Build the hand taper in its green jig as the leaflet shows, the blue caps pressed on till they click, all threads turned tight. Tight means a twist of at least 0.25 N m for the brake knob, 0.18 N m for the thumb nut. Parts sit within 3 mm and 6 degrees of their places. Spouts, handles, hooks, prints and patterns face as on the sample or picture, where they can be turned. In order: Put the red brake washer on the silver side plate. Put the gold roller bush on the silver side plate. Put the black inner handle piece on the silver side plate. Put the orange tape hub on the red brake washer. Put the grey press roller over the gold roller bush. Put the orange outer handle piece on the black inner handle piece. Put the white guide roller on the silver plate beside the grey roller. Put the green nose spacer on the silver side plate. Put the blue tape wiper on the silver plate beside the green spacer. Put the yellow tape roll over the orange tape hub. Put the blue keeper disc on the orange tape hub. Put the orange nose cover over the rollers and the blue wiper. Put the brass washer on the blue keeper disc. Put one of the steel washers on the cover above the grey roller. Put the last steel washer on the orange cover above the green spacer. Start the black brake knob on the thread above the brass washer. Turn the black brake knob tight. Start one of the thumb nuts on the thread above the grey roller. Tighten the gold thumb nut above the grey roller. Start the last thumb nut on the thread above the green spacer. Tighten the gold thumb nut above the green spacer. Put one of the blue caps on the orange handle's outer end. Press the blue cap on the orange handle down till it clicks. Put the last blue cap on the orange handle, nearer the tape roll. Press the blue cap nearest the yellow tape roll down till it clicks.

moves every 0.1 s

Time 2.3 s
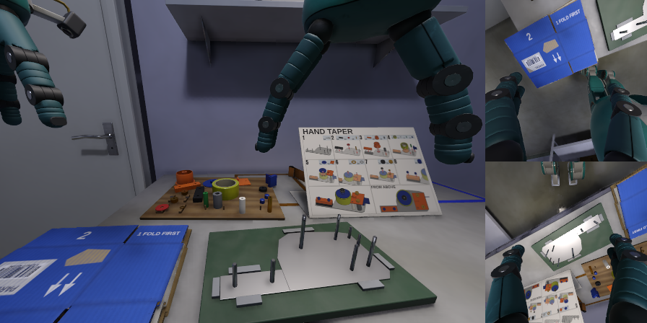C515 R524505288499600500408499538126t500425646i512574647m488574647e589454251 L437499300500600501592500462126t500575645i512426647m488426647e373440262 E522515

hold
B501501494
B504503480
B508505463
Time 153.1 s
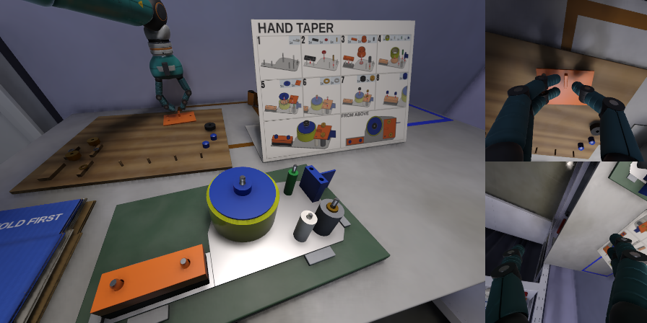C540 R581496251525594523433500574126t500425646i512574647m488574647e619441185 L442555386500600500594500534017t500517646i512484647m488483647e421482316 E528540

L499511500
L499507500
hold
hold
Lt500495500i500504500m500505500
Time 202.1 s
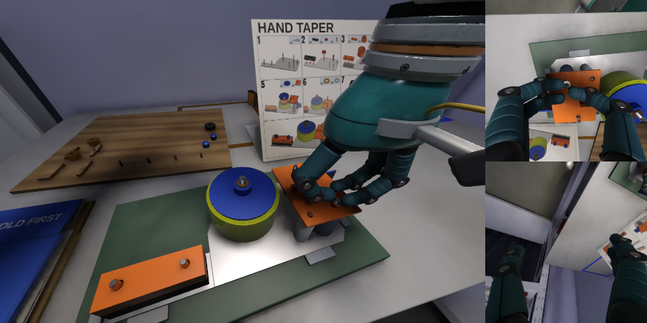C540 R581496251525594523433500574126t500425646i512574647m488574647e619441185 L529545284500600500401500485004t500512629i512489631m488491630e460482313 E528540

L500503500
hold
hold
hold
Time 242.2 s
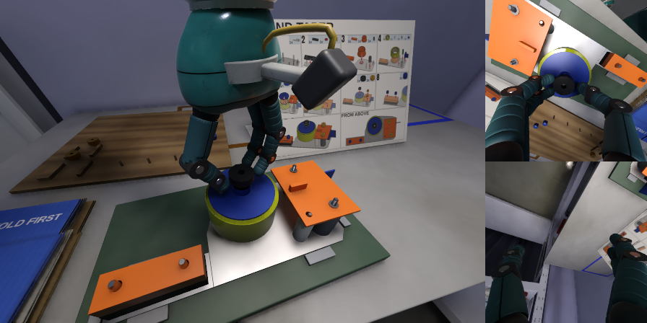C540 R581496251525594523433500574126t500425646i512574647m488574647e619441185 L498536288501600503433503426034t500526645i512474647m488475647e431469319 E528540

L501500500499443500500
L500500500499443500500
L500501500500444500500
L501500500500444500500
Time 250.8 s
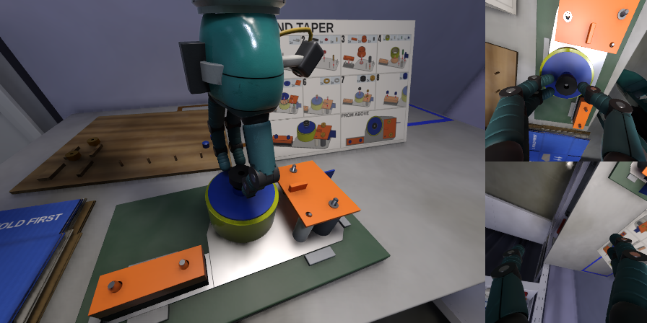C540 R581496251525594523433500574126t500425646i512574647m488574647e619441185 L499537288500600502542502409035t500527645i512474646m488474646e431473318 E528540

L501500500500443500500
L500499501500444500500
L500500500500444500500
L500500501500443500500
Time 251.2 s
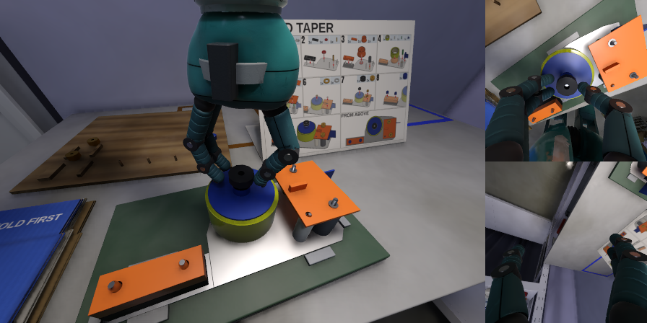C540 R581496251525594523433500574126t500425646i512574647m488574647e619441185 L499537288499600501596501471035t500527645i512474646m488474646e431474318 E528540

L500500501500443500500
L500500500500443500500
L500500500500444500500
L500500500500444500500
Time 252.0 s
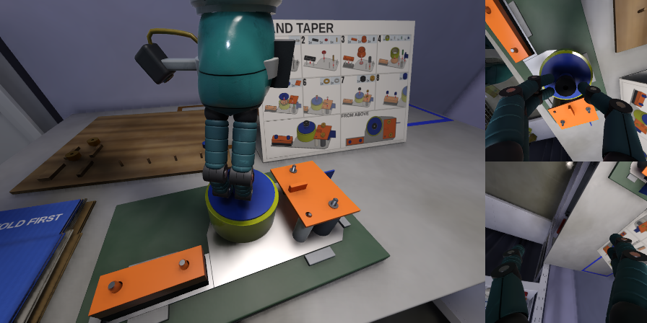C540 R581496251525594523433500574126t500425646i512574647m488574647e619441184 L499537288501600499507501600035t500527645i512474646m488474646e429479317 E528540

L500501500499444500500
L500500500500446500500
L500500500500456500500
L500500500500468500500
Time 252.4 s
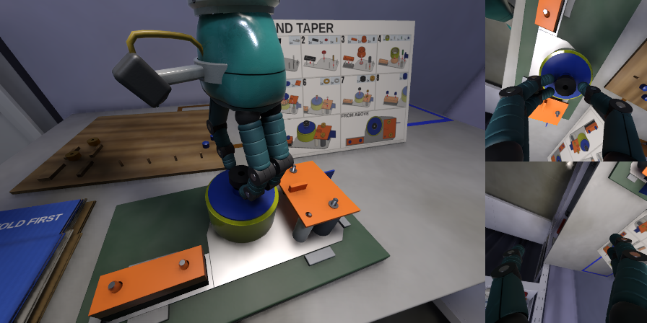C540 R581496251525594523433500574126t500425646i512574647m488574647e619441185 L499537288502600500441501581035t500527645i512474646m488474646e428483317 E528540

L499500500500482500500
hold
L500500500
hold
Lt500496500i500504500m500504500
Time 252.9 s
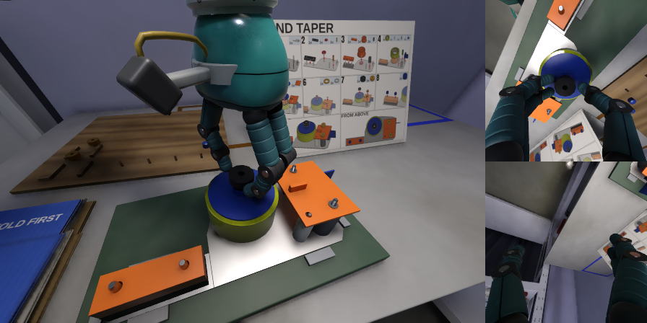C540 R581496251525594523433500574126t500425646i512574647m488574647e619441185 L498537288502600500425502566035t500526645i512474646m488474646e428484316 E528540

Lt500495500
Lt500495500i500505500m500504500
Lt500495500i500504500m500504500
Lt500499500i500505500m500504500
Lt500497499i500502500m500502500
Lt500489496i500507498m500507498
L500500500t500482493i500513496m500512496
L500500500500502500500t500480492i500514495m500514495
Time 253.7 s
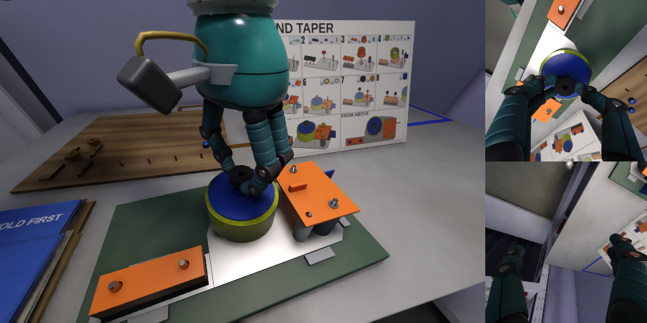C540 R581496251525594523433500574126t500425646i512574647m488574647e619441185 L498537288502600500425502566024t500520645i512479647m488479646e428484316 E528540

L500500500500511500500t500480492i500515495m500515495
L500500500500523500500
L501500499500536500500
L501500499500547500500e502491502
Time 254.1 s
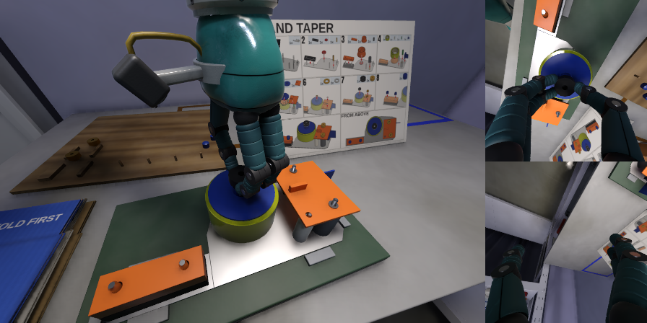C540 R581496251525594523433500574126t500425646i512574647m488574647e619441185 L499537288502600500450502586022t500520645i512480646m488480646e428483317 E528540

L500500499500554500500
L500500500501556500500
L500500499501556500500
L499500499501556501500
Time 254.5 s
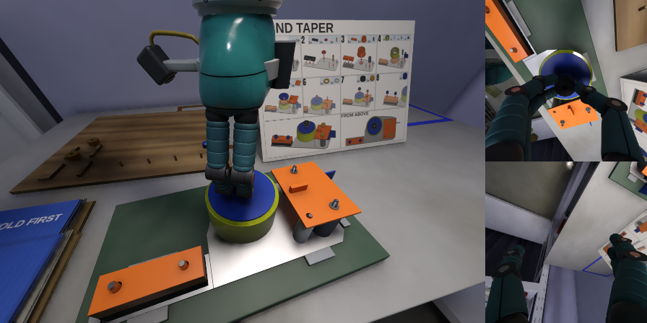C540 R581496251525594523433500574126t500425646i512574647m488574647e618441185 L499537288501600499528501596022t500520645i512480646m488480646e429479317 E528540

L499500499500557501500
L499500499500557501500e503491502
L498500499500557500500
L498500499500557500500
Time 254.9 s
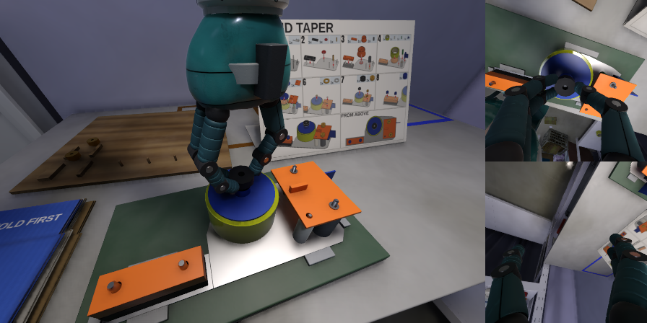C540 R581496251525594523433500574126t500425646i512574647m488574647e618441185 L499537288500600499591501543022t500520645i512480646m488480646e430476318 E528540

L498500499501557500500
L498500499501556500500
L498500499500557500500
L497500499500557501500e501492501
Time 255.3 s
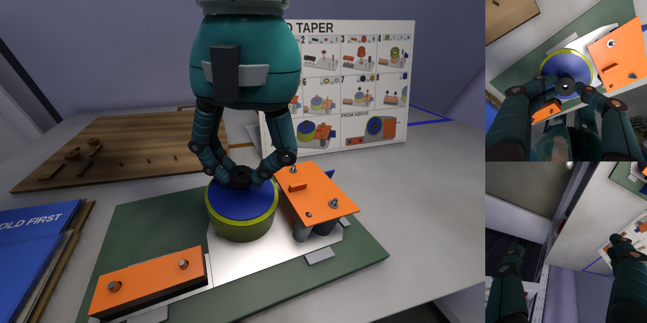C540 R581496251525594523433500574126t500425646i512574647m488574647e618441185 L499537288499600501596501471022t500520645i512480646m488481646e431474318 E528540

L497500499501557501500
L497500499501557500500
L497500500500556500500
L497500500500556501500
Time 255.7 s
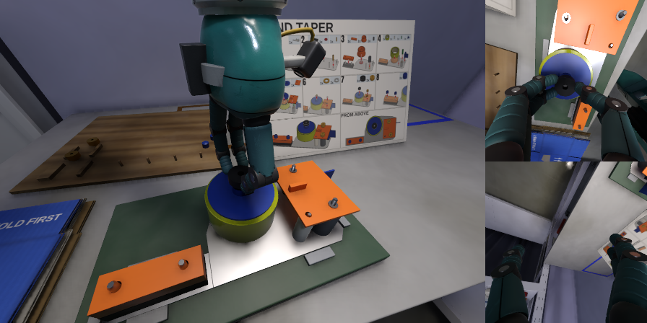C540 R581496251525594523433500574126t500425646i512574647m488574647e618441185 L499537288500600502532502405022t500520645i512480646m488481646e431472318 E528540

L498500500500557501500e499491500
L498500501500557500500
L498500501500556500500
L498500501501557500500
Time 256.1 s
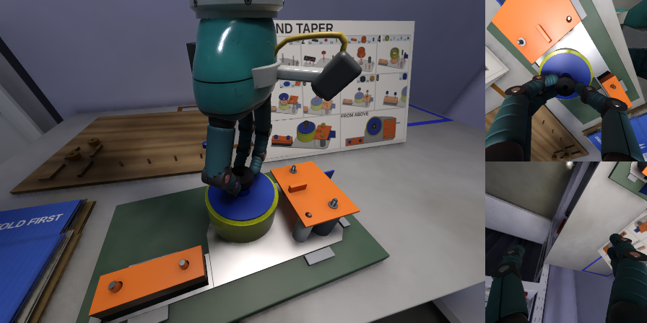C540 R581495251525594523433500574126t500425646i512574647m488574647e619441184 L499537288501600502450502413022t500520645i512480647m488481646e431468318 E528540

L498500501501557500500
L499500501501556500500
L499500501500556501500e500492501
L499500501500554500500
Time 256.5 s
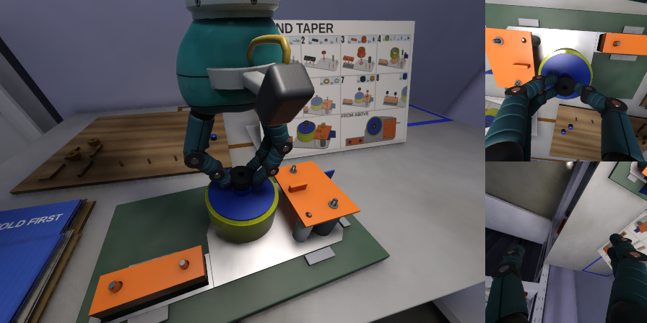C540 R581495251525594523433500574126t500425646i512574647m488574647e619441184 L499537288502600502402502479022t500520645i512480647m488480646e431466318 E528540

L500500501500544500500
L500500500501532500500
L500500500501518500500
hold
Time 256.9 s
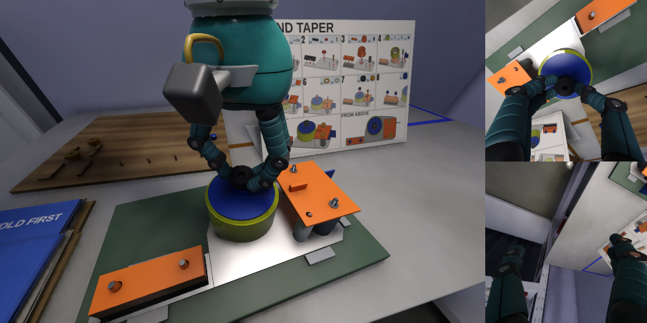C540 R581496251525594523433500574126t500425646i512574647m488574647e619441185 L499537288503600501404502528022t500520645i512480647m488480646e430465319 E528540

hold
Lt500485494i500511496m500510496
Lt500495499i500504499m500504499
L500500500500499500500t500501500i500499500m500499500
L500500500499497500500t500502500i500498500m500498500
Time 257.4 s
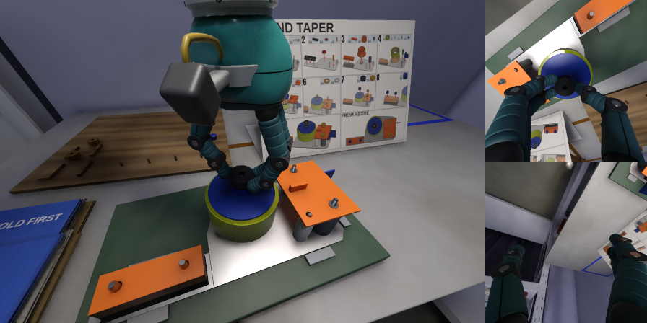C540 R581496251525594523433500574126t500425646i512574647m488574647e619441185 L499537288503600501404502529025t500521646i512479647m488479647e430465319 E528540

L500500500499489500500t500503500i500497500m500497500
L500500500500479500500t500504500i500496500m500496500
L500500500500465500500
L500500500500453500500m500499500
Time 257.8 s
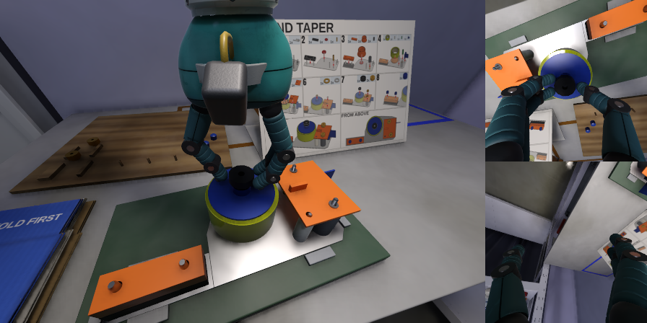C540 R581496251525594523433500574126t500425646i512574647m488574647e619441185 L499537288502600501400502497033t500525646i512475647m488475647e430466319 E528540

L499500500500447500500e502502500
L500500499500445500500t500501500
L500500499500443500500
L500500500500443500500m500499500
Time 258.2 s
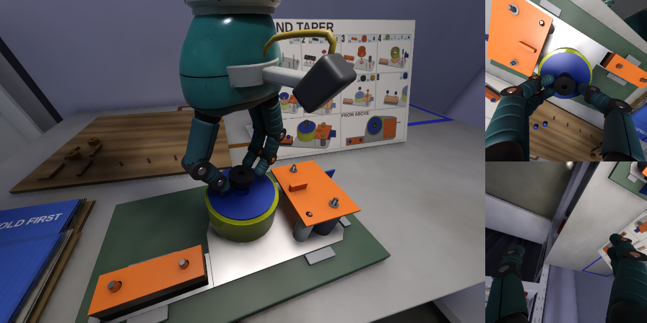C540 R581496251525594523433500574126t500425646i512574647m488574647e619441185 L498537288501600502426503433034t500526646i512474647m488475647e431468319 E528540

L500500500500444500500
L501500500500444500500
L501500500500443500500
L500501500500443499500e500503499
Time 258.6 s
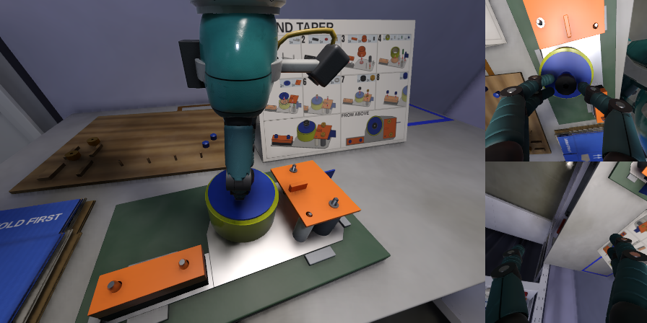C540 R581496251525594523433500574126t500425646i512574647m488574647e619441185 L499537288499600502511502401035t500527646i512474647m488474647e432471319 E528540

L500500500500444499500
L500499500500444500500
L500500500499444500500
L501501500499443500500
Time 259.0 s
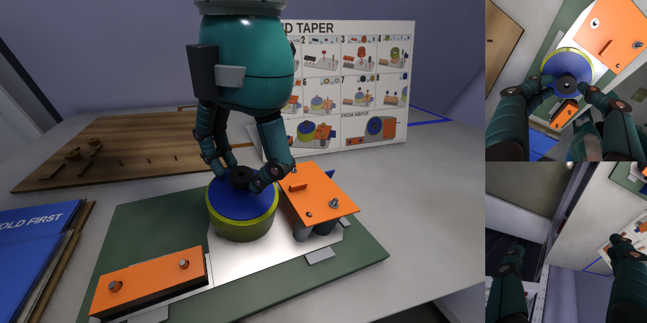C540 R581496251525594523433500574126t500425646i512574647m488574647e619441185 L499537288499600501582501442035t500527646i512474647m488474647e431473318 E528540

L501500500500444500500
L501500500500444500500
L500500500500444500500
L500500501500444500500
